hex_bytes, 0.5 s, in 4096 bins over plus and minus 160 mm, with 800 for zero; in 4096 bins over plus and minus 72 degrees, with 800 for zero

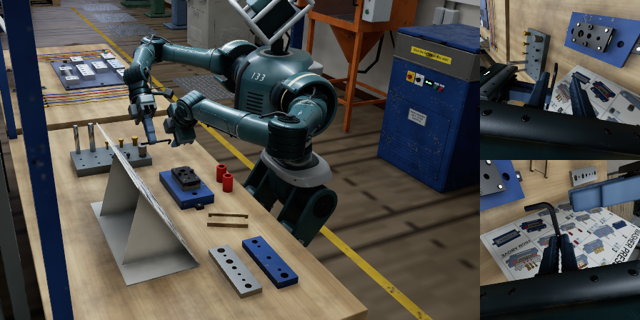R -236 589 1341, 31 72 -63, 32 -70 -64, 6. L -171 574 1329, -31 71 64, 31 71 -63, 32. Base. Camera 809, 2 43 90, 100 -4 0

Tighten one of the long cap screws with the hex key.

7FD80F8067F47FD7F5FF2800800800800800800B46800800800
